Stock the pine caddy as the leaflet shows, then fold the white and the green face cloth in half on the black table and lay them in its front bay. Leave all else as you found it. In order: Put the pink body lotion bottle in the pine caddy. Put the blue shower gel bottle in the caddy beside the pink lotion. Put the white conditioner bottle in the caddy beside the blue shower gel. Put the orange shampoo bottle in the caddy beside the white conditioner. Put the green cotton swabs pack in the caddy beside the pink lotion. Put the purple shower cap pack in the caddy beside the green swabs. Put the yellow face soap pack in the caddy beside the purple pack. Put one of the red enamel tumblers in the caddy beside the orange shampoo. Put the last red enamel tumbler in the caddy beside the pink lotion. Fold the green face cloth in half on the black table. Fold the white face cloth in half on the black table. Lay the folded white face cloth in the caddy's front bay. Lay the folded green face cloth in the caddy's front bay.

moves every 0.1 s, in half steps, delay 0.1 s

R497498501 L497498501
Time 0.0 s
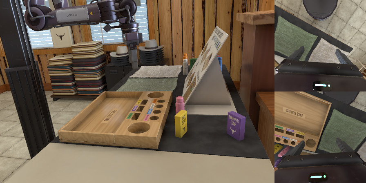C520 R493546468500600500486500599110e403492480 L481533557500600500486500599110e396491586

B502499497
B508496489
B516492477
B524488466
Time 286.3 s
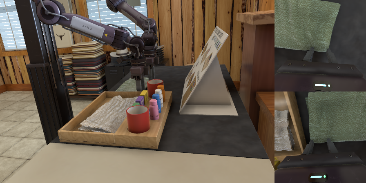C520 R498581482500600500525500597046e415488477 L513583534500600500525500597044e470476588

R498460499
R494458498500506500500
R489464496500512500497
R484476492500516500500 L496502500
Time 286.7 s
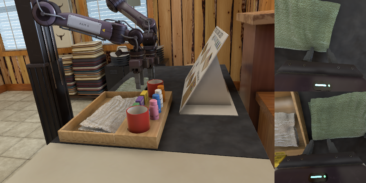C520 R497572482500600500530500596046e410488477 L513583534500600500525500597044e470476588

R479486487500520500500
R475492486500524500500
R474496485500526500497
R474498483500526500500
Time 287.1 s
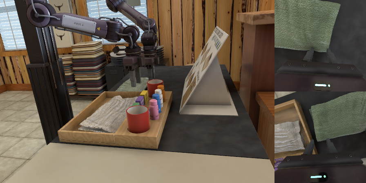C520 R492570480500600500544500590040e406489478 L513583534500600500525500597044e470476588

R472500485500526500500
R471498486500526500500
R474498485500526500497
R474498485500526500500
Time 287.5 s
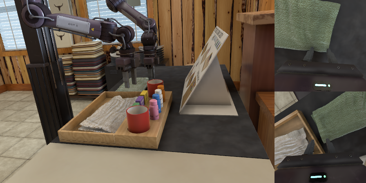C520 R487570476500600500561500579037e400489479 L513583534500600500525500597044e470476588

R474498485500526500500
R472498485500528500500
R472500485500528500496
R474500485500526500500
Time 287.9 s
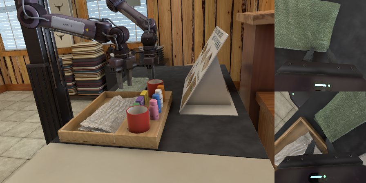C520 R481570473500600501576499565033e395489481 L513583534500600500525500597044e470476588

R474498485499526502500
R473498487499526502500
R473500487500526500500
R477498487498524499500
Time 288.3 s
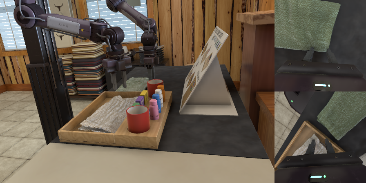C520 R475570469500600500588500548033e391488483 L513583534500600500525500597044e470476588

R478500489500518500497
R484506492500514500500
R489514496500510500500
R494518498
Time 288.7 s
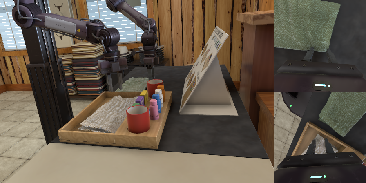C520 R471571467500600500593500536030e389488485 L513583534500600500525500597044e470476588

R498516499
hold
hold
hold
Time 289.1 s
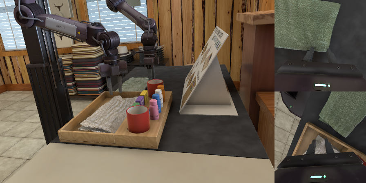C520 R471574467500600500594500535030e390488487 L513583534500600500525500597044e470476588

hold
R497506501
R497514501
R497518501
R497518501500500500497
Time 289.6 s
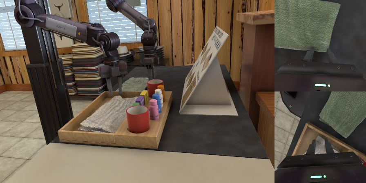C520 R471575467500600500594500535030e390488487 L513583534500600500525500597044e470476588

R496518500
R496518500
R497516501
R497512501
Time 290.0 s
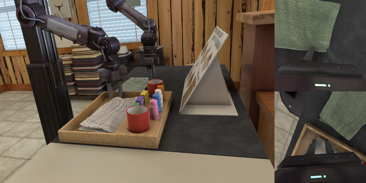C520 R471580467500600500594500535028e392488488 L513583534500600500525500597044e470476588

hold
R497502501
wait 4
R496502500500500500494
hold
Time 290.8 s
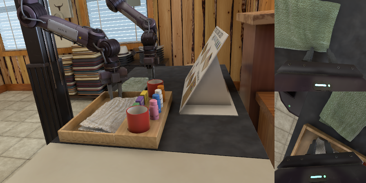C520 R471581467500600500594500535027e392488488 L513583534500600500525500597044e470476588

hold
hold
R498502499
hold
R498502499500500500495
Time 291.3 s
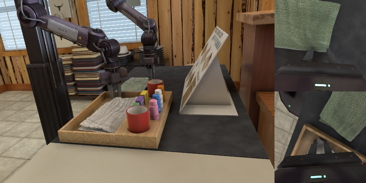C520 R470581467500600500594500535022e392488488 L513583534500600500525500597044e470476588

hold
hold
hold
R498502499500500500494
hold
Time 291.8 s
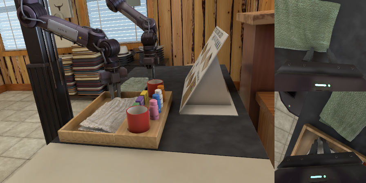C520 R471581467500600500594500535012e392488488 L513583534500600500525500597044e470476588

hold
hold
R497502501501500498494
R497502501501500498494
hold
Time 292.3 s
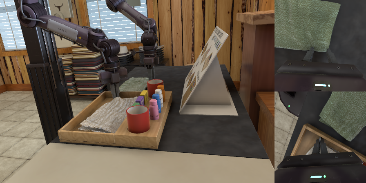C520 R471581467501600500594499535004e392488488 L513583534500600500525500597044e470476588

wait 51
R496494499
R497486497
R498480495
R500476494
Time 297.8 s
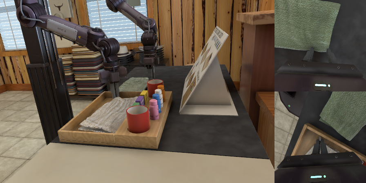C520 R470579467500600500594500535004e391488488 L513583534500600500525500597044e470476588

R501476492
R504478491
R503478488
R504478484
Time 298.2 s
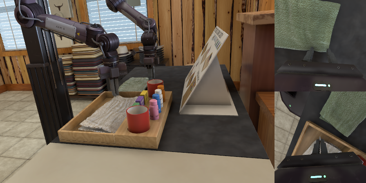C520 R471574465500600500594499535004e390488487 L513583534500600500525500597044e470476588

R503478482
R505478481
R505480481
R505480481
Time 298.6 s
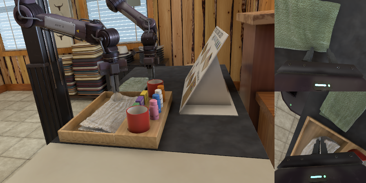C520 R472570462500600500594500535004e390488485 L513583534500600500525500597044e470476588

R504482484
R502486490
R500492496
hold
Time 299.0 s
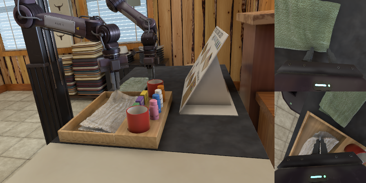C520 R473566458501600500594499535004e390488484 L513583534500600500525500597044e470476588

R498500499
hold
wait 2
R498500499502500501500 L496492500
R499500497506500502500 L496480500
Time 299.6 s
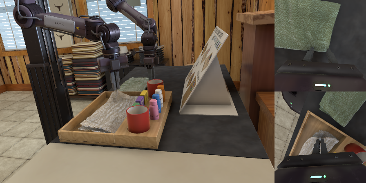C520 R473566458500600500594500535004e391488484 L513583534500600500525500597044e470476588

R501498496509500504500 L496470500
R501498496509500504500 L496462499501502498500
R500498494509500504500 L488462491499506497500
R498500495511500504500 L479468481495510496497
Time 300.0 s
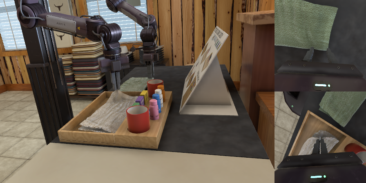C520 R474566457498600507594500535004e395488486 L512576533501600500527500596045e469477592

R500498496511500504500 L469480469494516493500
R500498496509500504500 L461490457495522491500e497500507
R500498494509500504500 L453492449494524489500
R500498494509500504500 L452492447492524488496
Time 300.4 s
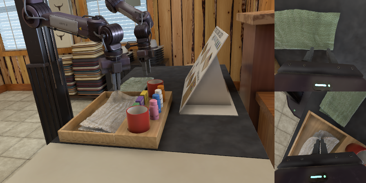C520 R474566456495599514594500535004e399488486 L506572527505600496537502593043e468477595

R501498498506500500500 L466496467494516493500
R497500501 L489496489
L498498499498502499497
R499498497504500501500 L482496480495510496500
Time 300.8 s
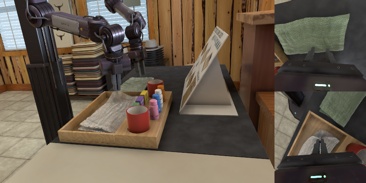C520 R474566455494598519594500535004e402488487 L499571519509599492548503588039e467478596

R500498496507500503500 L461492457493520491500
R501498496506500502500 L465494463495518491500
Re501500492 L484498485
L496498499500502500497
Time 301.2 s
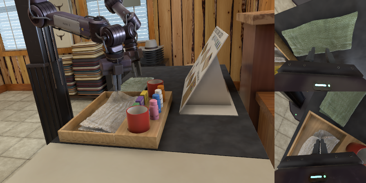C520 R475566454492597522594500535004e404488486 L494570513513598487557504582036e466478596

R496498499502500501500 L484496485497508497500
R499498497507500503500 L464492460493520491500
R501498498507500503500 L462494461495520491500
L479496481
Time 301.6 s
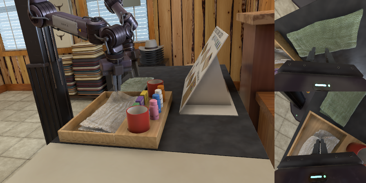C520 R475566454490596525594500535004e406488485 L489569507515597482565503575033e466478594

hold
R498500499502500501500 L488498491496506499496
R499498497506500502500 L468494466494518493500e511496489
R501498496508500501500 L453490449492524488494e513496479
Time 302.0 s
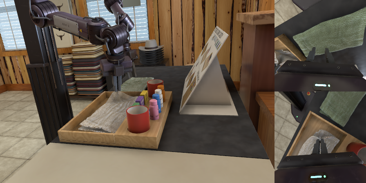C520 R475566453490596527594500535004e406488485 L487569505516597481568503573033e466478594

R500498496510500502500 L452490447492524488500
R500498496509500504500 L459492456493522491500
R501498498507500503500 L466494465494518493500
L475496475495512496500
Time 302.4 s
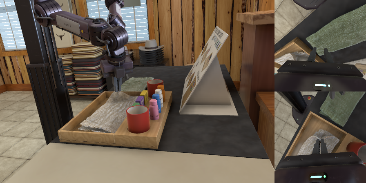C520 R475566452488593534594500535004e412488484 L477567493520594471581501558027e469477589

R497498501502500501500 L482496484497508497500
R497498501 L490496494499506497500
L494498498498502499497
hold
